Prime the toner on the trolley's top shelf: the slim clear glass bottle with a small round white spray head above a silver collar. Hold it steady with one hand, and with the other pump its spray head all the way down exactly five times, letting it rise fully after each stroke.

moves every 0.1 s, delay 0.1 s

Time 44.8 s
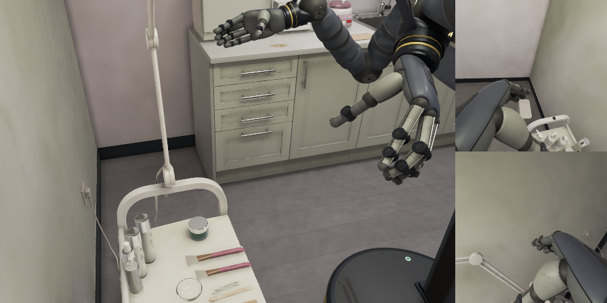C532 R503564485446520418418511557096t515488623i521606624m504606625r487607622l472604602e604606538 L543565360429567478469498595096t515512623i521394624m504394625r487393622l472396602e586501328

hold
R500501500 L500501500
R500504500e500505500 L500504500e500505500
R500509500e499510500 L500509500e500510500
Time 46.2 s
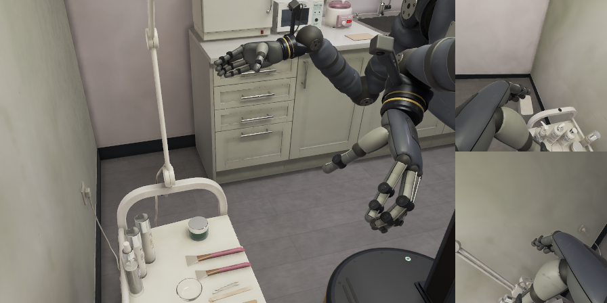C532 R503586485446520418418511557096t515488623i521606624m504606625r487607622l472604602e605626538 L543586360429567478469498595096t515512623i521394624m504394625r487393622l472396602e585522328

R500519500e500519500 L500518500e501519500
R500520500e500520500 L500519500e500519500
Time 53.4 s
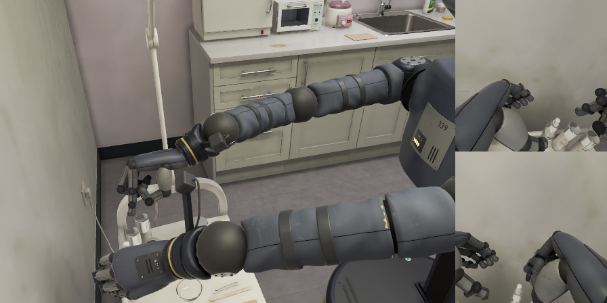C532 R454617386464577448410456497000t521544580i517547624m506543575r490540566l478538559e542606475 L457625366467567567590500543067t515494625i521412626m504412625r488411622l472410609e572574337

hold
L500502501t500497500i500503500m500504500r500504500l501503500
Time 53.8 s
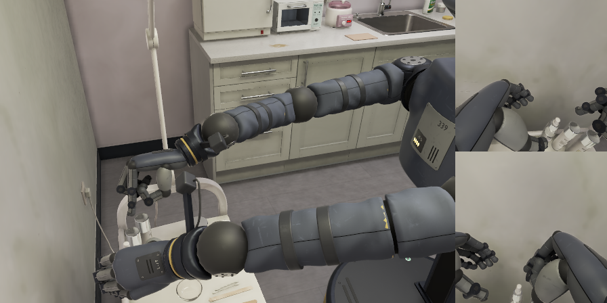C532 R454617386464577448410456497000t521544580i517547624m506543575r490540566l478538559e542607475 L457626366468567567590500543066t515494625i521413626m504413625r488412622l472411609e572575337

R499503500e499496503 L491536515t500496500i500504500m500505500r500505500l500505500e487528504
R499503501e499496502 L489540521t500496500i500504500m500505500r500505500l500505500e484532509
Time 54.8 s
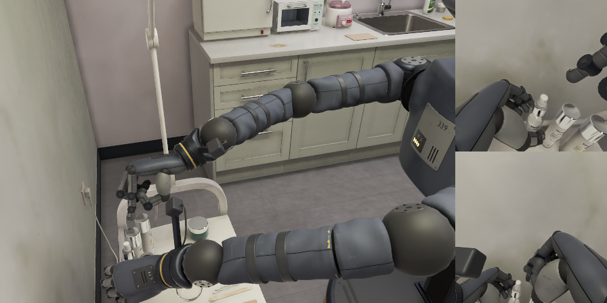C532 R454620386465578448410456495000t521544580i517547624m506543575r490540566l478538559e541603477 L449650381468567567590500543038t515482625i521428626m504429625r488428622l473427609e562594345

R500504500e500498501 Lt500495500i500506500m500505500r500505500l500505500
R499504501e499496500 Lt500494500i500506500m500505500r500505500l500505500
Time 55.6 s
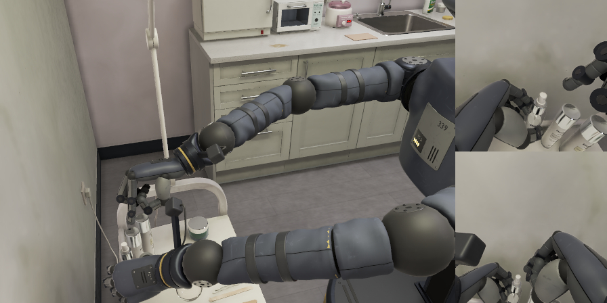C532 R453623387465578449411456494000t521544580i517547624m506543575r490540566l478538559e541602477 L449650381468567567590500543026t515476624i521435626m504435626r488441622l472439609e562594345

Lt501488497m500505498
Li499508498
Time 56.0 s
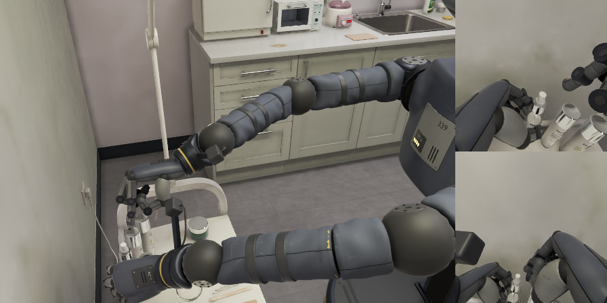C532 R453624387465578449411456494000t521544580i517547624m506543575r490540566l478538559e541602477 L449650381468567567590500543025t515475624i521435625m504435625r488441622l472439609e562594345

R494505493498501500500
R489511486496503500500
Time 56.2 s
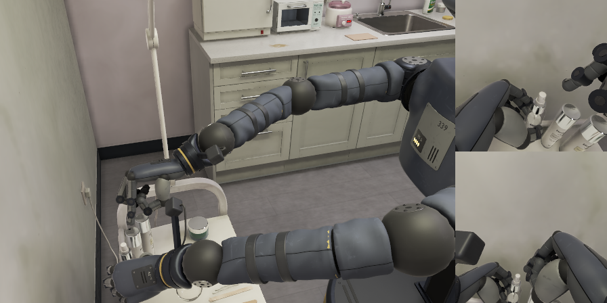C532 R452624387465578448411456494000t521544580i517547624m506543575r490540566l478538559e541602477 L449650381468567567590500543025t515475624i521435625m504435625r488441622l472439609e562594345

R492516488497503500500
R496517495498502500500
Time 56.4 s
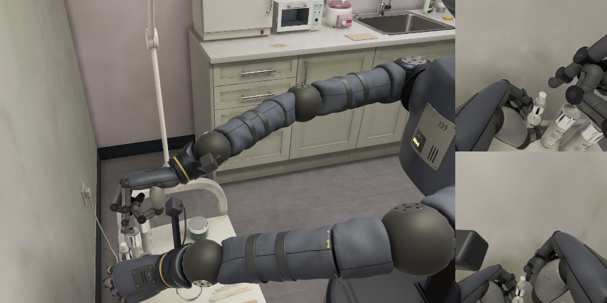C532 R450627383464577447410456497000t521544580i517547624m506543575r490540566l478538559e544603470 L449650381468567567590500543025t515475624i521435625m504435625r488441622l472439609e562594345

R498517500
R500517501
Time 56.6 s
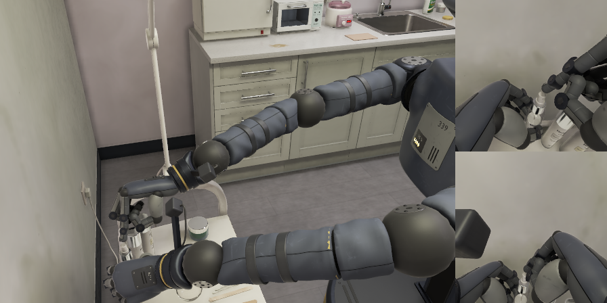C532 R449631383463576446410456499000t521544580i517547624m506543575r490540566l478538559e545605467 L449650381468567567590500543025t515475624i521435625m504435625r488441622l472439609e562594345

R501519500
R500524500500500500500
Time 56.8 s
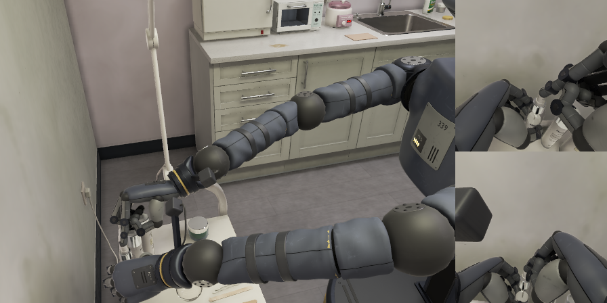C532 R449633382463575446411455499000t521544580i517547624m506543575r490540566l478538559e546607466 L449650381468567567590500543025t515475624i521435626m504435625r488441622l472439609e562594345

R499523501i500501500
Lt501491498i500510497m501507498
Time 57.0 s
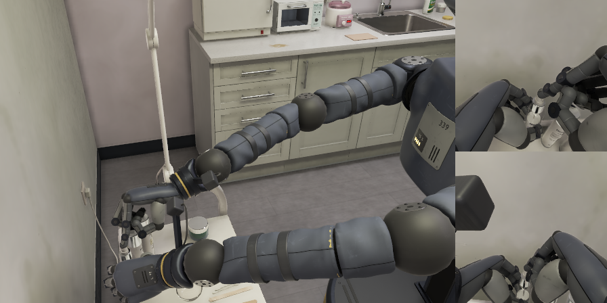C532 R450634382462574444411454499000t521544580i517550625m506543575r490540566l478538559e546608466 L450649381467567567590501544025t515473624i521433626m504433626r488441622l472439609e561594345

Ri500498499
hold
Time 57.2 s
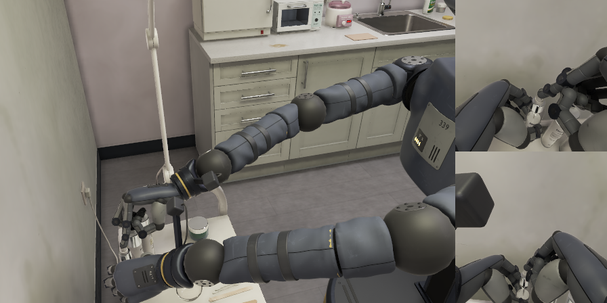C532 R450634382462574444412453499000t521544580i518550625m506543575r490540566l478538559e546609467 L450649381467567567590500544025t515473624i521433626m504433626r488441622l472439609e561594345

R497518501i500498499
R497505500
R497491500
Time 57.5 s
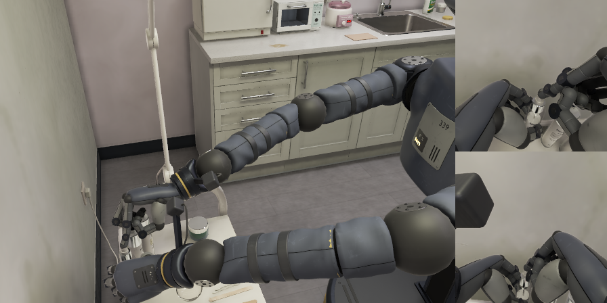C532 R450634382462574445411453499000t521544580i518549625m506543575r490540566l478538559e546608466 L449649381467567567590500544025t515473624i521433626m504434626r488441622l472439609e561594345

R499489499i499499500
R500494499i499500500
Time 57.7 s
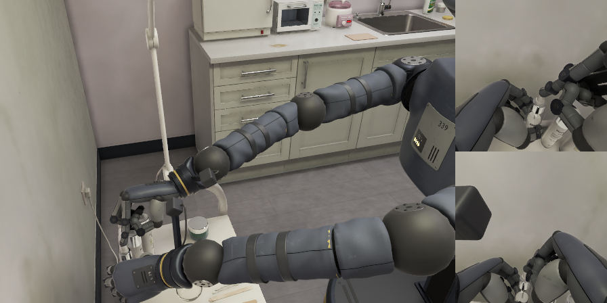C532 R449632383463575446411455499000t521544580i518546624m506543575r490540566l478538559e546607466 L449650381468567567590500543025t516475624i521435625m504435626r488441622l472439609e561594345

R501505500i500501501 Lt500488497i500507498m500504498
R500516501i500502501
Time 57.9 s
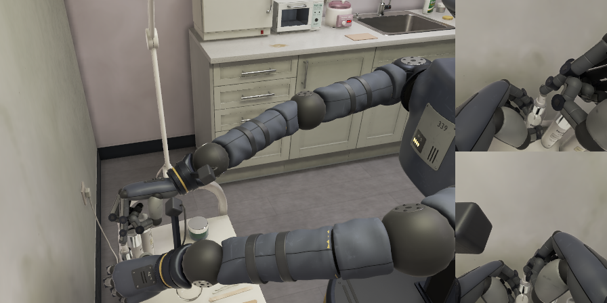C532 R449631382463575446410456499000t521544580i517546624m506543575r490540566l478538559e546606466 L449650381468567567590500543025t516475624i521436625m504436625r488441622l472439609e562594345

R500520501 L500500500
R500522501
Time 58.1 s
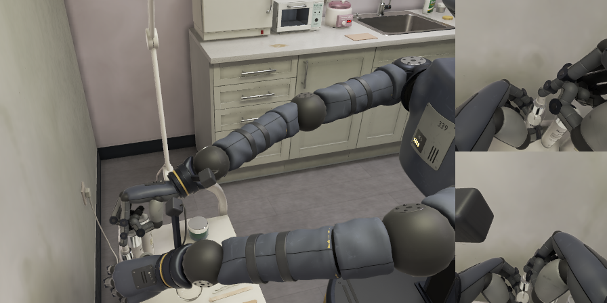C532 R449633382463575445411455499000t521544580i518547624m506543575r490540566l478538559e546607465 L449650381468567567590500543025t515475624i521435625m504435625r488441622l472439609e562594345

R499521501
R497517502
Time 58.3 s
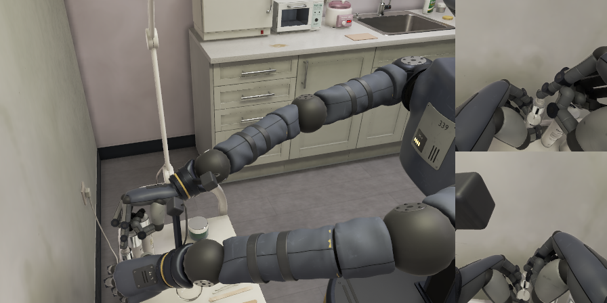C532 R450634382462574445411454499000t521544580i518549625m506543575r490540566l478538559e546609465 L450649381468567567590500543025t515474624i521434625m504434625r488441622l472439609e561594345

R497503502 Lt501490499i499510498m500507498
R497489502i499498499
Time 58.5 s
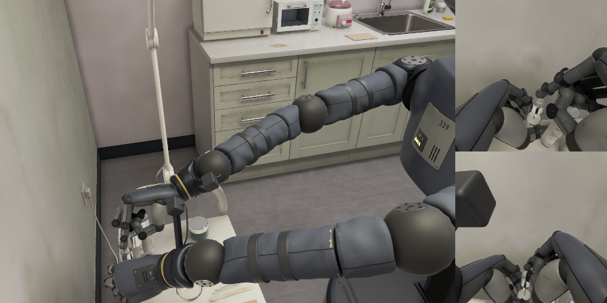C532 R450634382462574444411454499000t521544580i518550625m506543575r490540566l478538559e546609465 L450649381468567567590500543025t515474624i521434626m504434626r488441622l472439609e561594345

R498488501i499497499e498488500
hold
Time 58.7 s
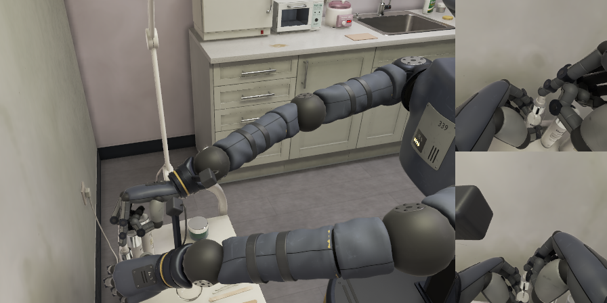C532 R449632382463575446410455499000t521544580i517548625m506543575r490540566l478538559e546607466 L449650381468567567590500543025t515475625i521436626m504436625r488441622l472439609e561594345

R501505500i499500500 Lt501487497i500506498m500503499
R500517500i500501500
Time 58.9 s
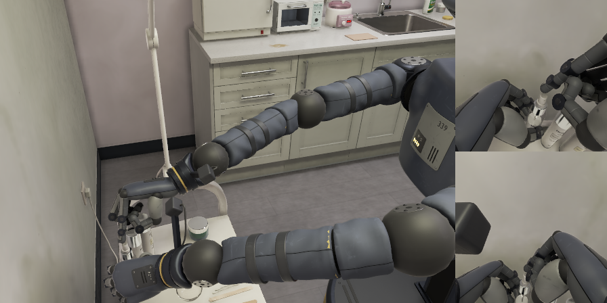C532 R449630382463575446410456499000t521544580i517547624m506543575r490540566l478538559e546605466 L449649381468567567590500543025t515476625i521436626m504436625r488441622l472439609e562594345

R499521500
R500522501
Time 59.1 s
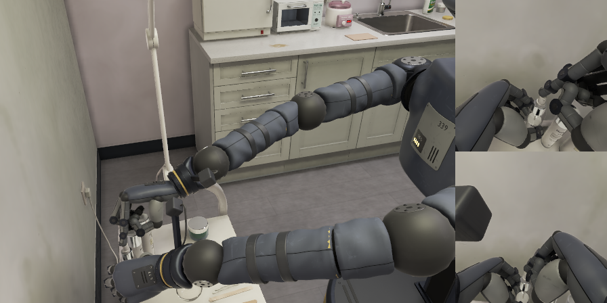C532 R449633382463575446411455499000t521544580i517548625m506543575r490540566l478538559e546607465 L449650381468567567590500543025t516476625i521436626m504436625r488441622l472439609e562594345

R500520501
R498517501i500501500
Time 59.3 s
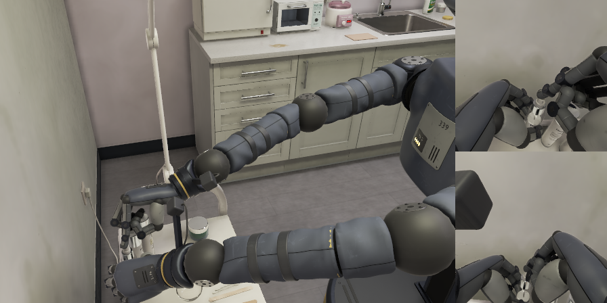C532 R450634382462574445411454499000t521544580i518547624m506543575r490540566l478538559e546608465 L450649381468567567590500543025t515475625i521435626m504435626r488441622l472439609e562594345

R497503500 Li499508498m501506498
R498489500i499501500
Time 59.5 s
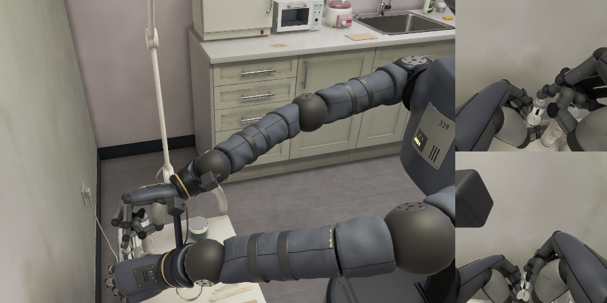C532 R450634382462574445411454499000t521544580i518548624m506543575r490540566l478538559e546608465 L450649381468567567590500543025t515475625i521435626m504435626r488441622l472439609e561594345

R499488500
R500494500i499501500
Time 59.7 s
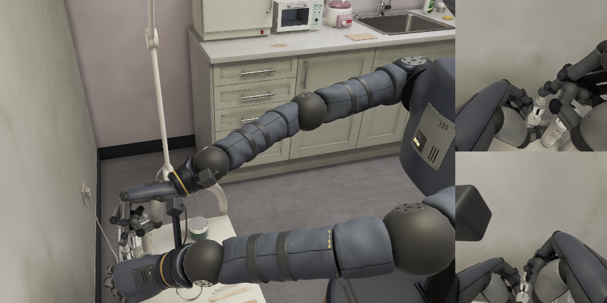C532 R449632382463575446410456499000t521544580i518546624m506543575r490540566l478538559e546606466 L449650381468567567590500543025t516475625i521435626m504436625r488441622l472439609e562594345

R501506500i500501500
R500516500
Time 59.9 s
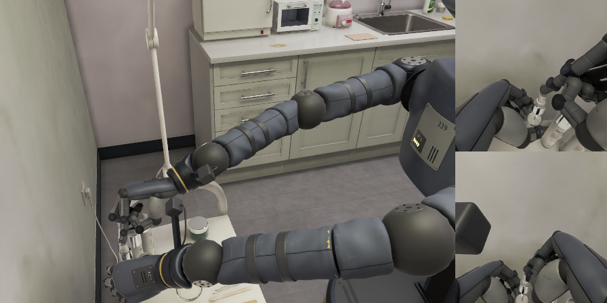C532 R449631382463576446410456499000t521544580i518546624m506543575r490540566l478538559e546606466 L449649381468567567590500543025t516475625i520435626m504436625r488441622l472439609e562594345

R500520500i500501500
R500523501
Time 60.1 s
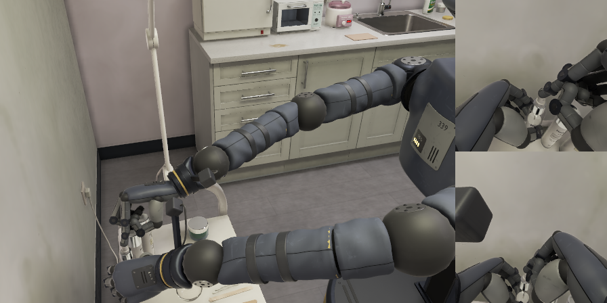C532 R449633382463575445411455499000t521543580i518546624m506543575r490540566l478538559e546607465 L449649381468567567590500543025t516475625i520435626m504436625r488441622l472439609e562594345

R499522501
R498519502
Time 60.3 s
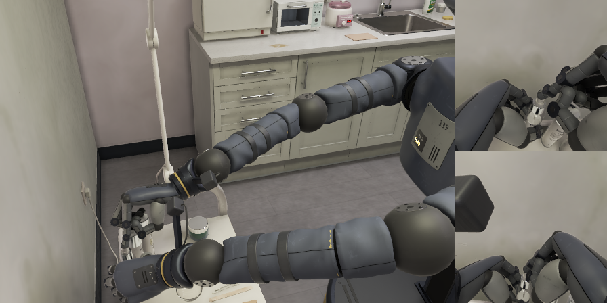C532 R450633382462574445411454499000t521543580i518546624m506543575r490540566l478538559e546608465 L450649381467567567590500544025t515474625i520434626m504435626r488441622l472439609e561594345

R497506501i499501500 Lt500490497i500510497
R497491501
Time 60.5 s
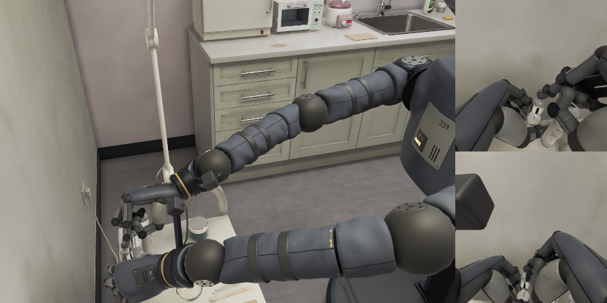C532 R450633382462574445411454499000t521543580i518547624m506543575r490540566l478538559e546608466 L450649381467567567590500544025t515474625i520434626m504434626r488441622l472439609e561594345

R499489500
R500494500i500501500
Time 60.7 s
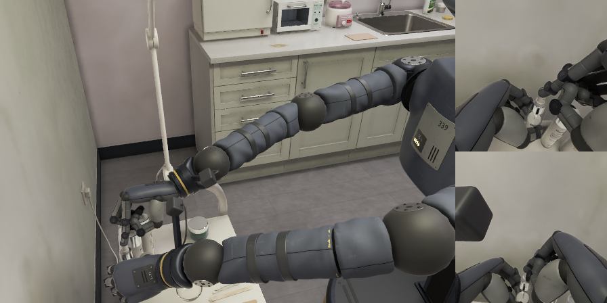C532 R449632382463575446411455499000t521543580i518545624m506543575r490540566l478538559e546607466 L449650381468567567590500543025t515475624i521436626m504436625r488441622l472439609e561594345

R500505500 Li500507498m500504498
R500516500i500501500
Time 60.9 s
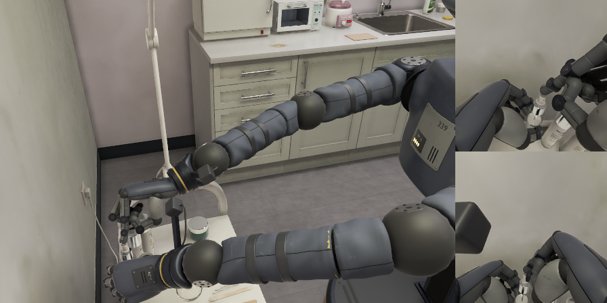C532 R449631382463576446410456499000t521543580i518545624m506543575r490540566l478538559e546606466 L449649381468567567590500543025t515476624i521436625m504436625r488441622l472439609e562594345

R500521500i499503501
R500522501
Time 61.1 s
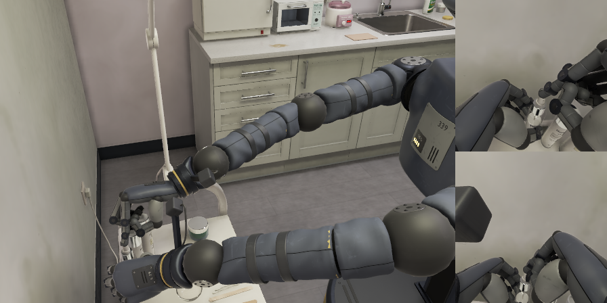C532 R449633382463575446411455499000t521543581i518545623m506543575r490540566l478538559e546608465 L449650381468567567590500543025t515476624i521436625m504436625r488441622l472439609e562594345

R499521501
R498517501i499503501
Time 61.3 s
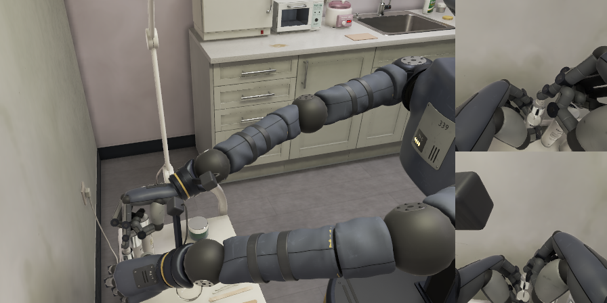C532 R450634382462574445411454499000t521543580i517546624m506543575r490540566l478538559e546609465 L450649381468567567590500543025t514475624i521435626m504435625r488441622l472439609e562594345

R497503501i499503501e499494499
R497488501
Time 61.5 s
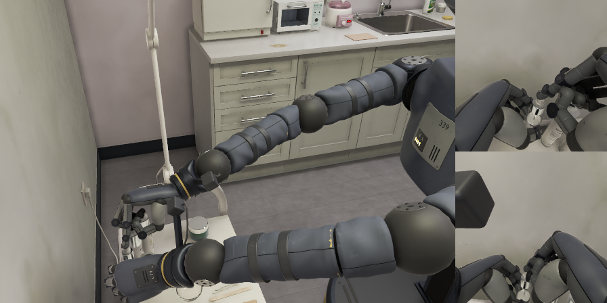C532 R450634382462574445411454499000t521544580i517547624m506543575r490540566l478538559e546609465 L450649381468567567590500543025t514475624i521435626m504435625r488441622l472439609e561594345

R498488501i500501500
R500493500
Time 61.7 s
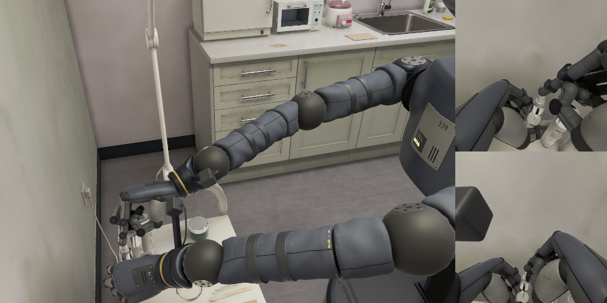C532 R449632382463575446410455499000t521544580i517549625m506543575r490540566l478538559e546606466 L449650381468567567590500543025t515475624i521435626m504435625r488441622l472439609e561594345

Ri500499500
Ri500498500
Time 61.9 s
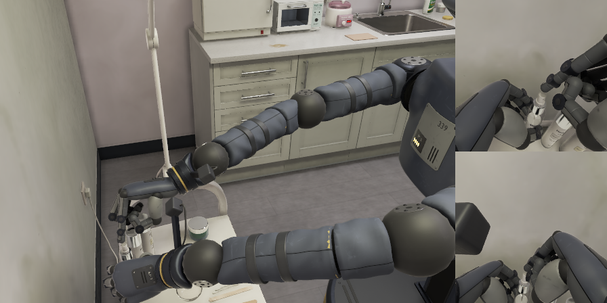C532 R449630382463576446410456499000t521544580i517549625m506543575r490540566l478538559e546605466 L449650381468567567590500543025t515475624i521435625m504435625r488441622l472439609e562594345

R500498500 Lt501491498i500506498m500504499
R501492501i500499500 Lt500497500i500502500m500501500
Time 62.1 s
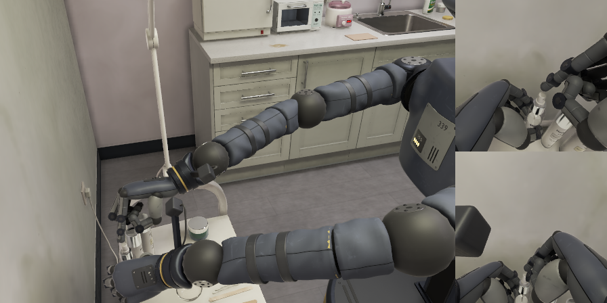C532 R449630382463576446410456499000t521544580i517549625m506543575r490540566l478538559e546605466 L449650381468567567590500543025t515475624i521435625m504435625r488441622l472439609e562594345

R501486502 Lt500501500i500499500m500499500r500499500l500499500
R503479504 Lt500502500i500498500m500498500r500497500l500497500
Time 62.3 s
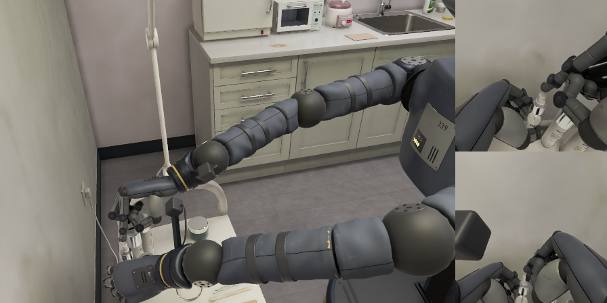C532 R449629382463576446410456499000t521544580i517546624m506543575r490540566l478538559e545605466 L449650381468567567590500543025t515476624i521435625m504435625r488441622l472439609e562594345

R505475506 Lt500503500i500496500m500496500r500496500l500496500
R506474509 Lt500504500i500495500m500495500r500495500l500495500
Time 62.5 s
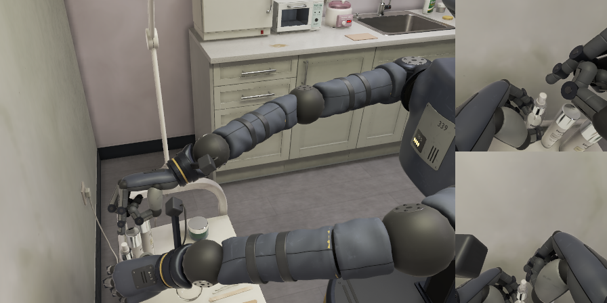C532 R450624383463575446410456499000t521544580i517548624m506543575r490540566l478538559e544603469 L449650381468567567590500543028t515477624i521434626m504434625r488440622l472438609e562594345

R507475511 L501499499t500511500i500487500m500487500r500484500l501485501
R508476512e494484524 L503493493t500517500i500480500m500481500r500478500l498475500
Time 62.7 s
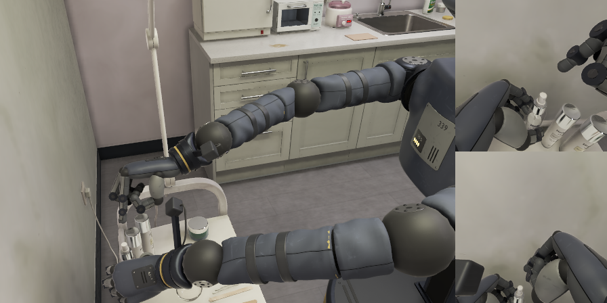C532 R451618385463575446410455499000t521544580i517548625m506543575r490540566l478538559e543600473 L449650381468567567590500543033t515479624i521431626m504431625r488437622l472435609e562594345

R509476513 L506485487t500515500i500481500m500481500r500481501l500477498
R511477514 L510475482r500486500
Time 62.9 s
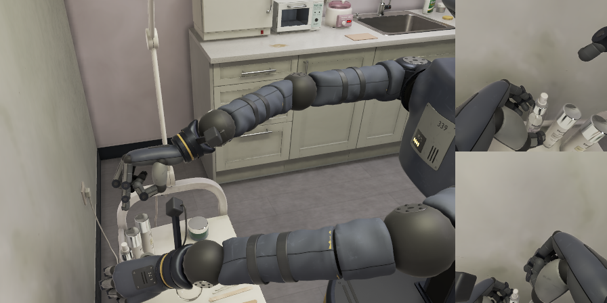C532 R452613388463575446410455499000t521544580i517548625m506543575r490540566l478538559e541597478 L450649379468567567590500543052t515488625i521421626m504421625r488425622l472421611e562593344

R511479515 L511468479r500491499l501496498
R509481514 L509462481
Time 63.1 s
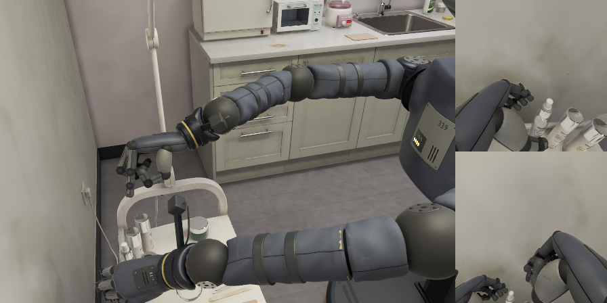C532 R455608391463575446410455499000t521544580i517548625m506543575r490540566l478538559e540594483 L452643376468567567590500543070t515496625i521410626m504411625r488414622l472411609e565590340

R508484512 L507461485
R506488509 L505464490r500499500
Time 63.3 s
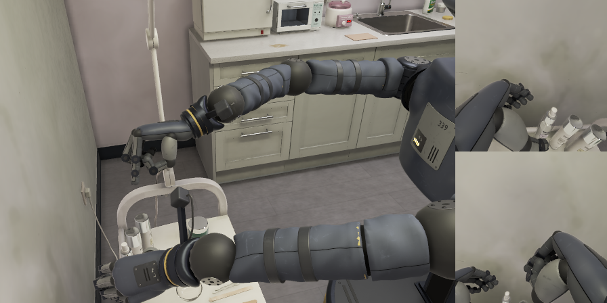C532 R457604394463575446410455499000t521544580i517548625m506543575r490540566l478538559e539593488 L454635371467567567590500544072t515497624i521409626m504409625r488410621l473411609e568585337

R504492506 L504469493
R502497503 L502477495
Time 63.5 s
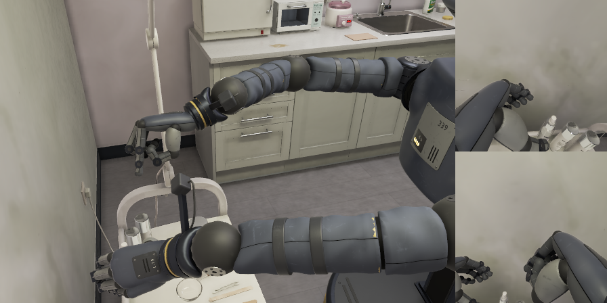C532 R458601396463575446410456499000t521544580i517548625m506543575r490540566l478538559e539591491 L455627369468567567590500543073t515497624i521409626m504409625r488409621l473411609e571581335

L501485497
L500493499
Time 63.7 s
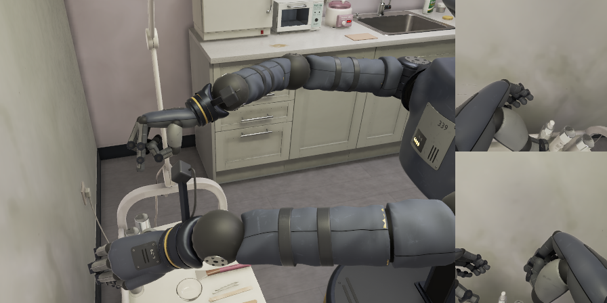C532 R459600397463575446410455499000t521544580i517548625m506543575r490540566l478538559e539591492 L456621368468567567590500543073t515497624i521409626m504409625r488408621l473411609e572579335

R500500500
L500500500
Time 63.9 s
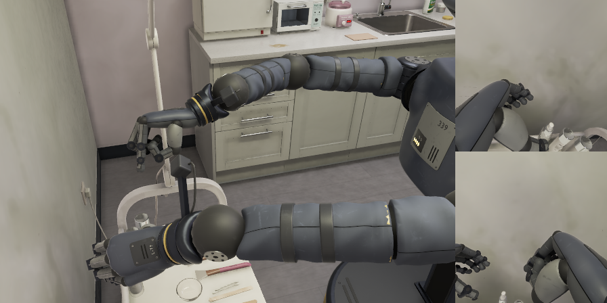C532 R459600397463575446410456499000t521544580i517548625m506543575r490540566l478538559e539591492 L456620367468567567590500543073t515497624i521409626m504409625r488408621l473411609e572578335

hold
hold
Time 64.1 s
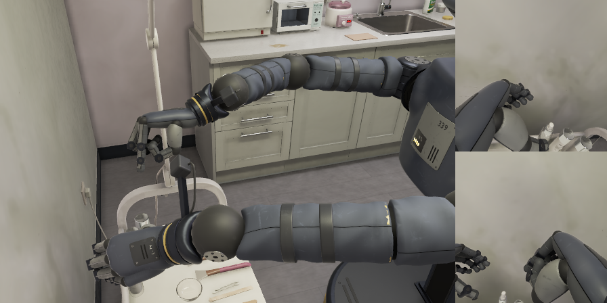C532 R459600397463576446410456499000t521544580i517548625m506543575r490540566l478538559e539591492 L456620367468567567590500543073t515497624i521409626m504409625r488408621l473411609e572578335

hold
hold
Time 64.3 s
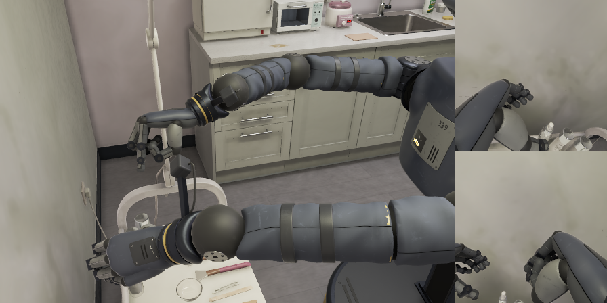C532 R459600397463576446410456499000t521544580i517548625m506543575r490540566l478538559e539591492 L456620367468567567590500543073t515497624i521409626m504409625r488408621l473411609e572578335

hold
hold
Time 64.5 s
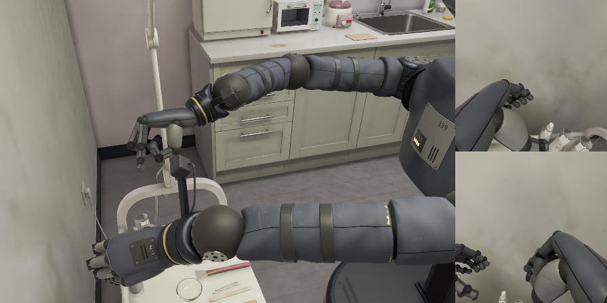C532 R459600397463576446410456499000t521544580i517548625m506543575r490540566l478538559e539591492 L456620367468567567590500543073t515497624i521409626m504409625r488408621l473411609e572578335

hold
hold
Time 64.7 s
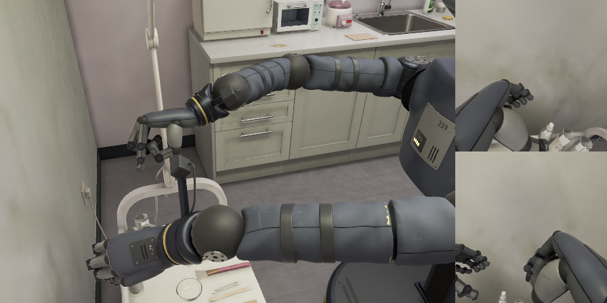C532 R459600397463576446410456499000t521544580i517548625m506543575r490540566l478538559e539591492 L456620367468567567590500543073t515497624i521409626m504409625r488408621l473411609e572578335

done
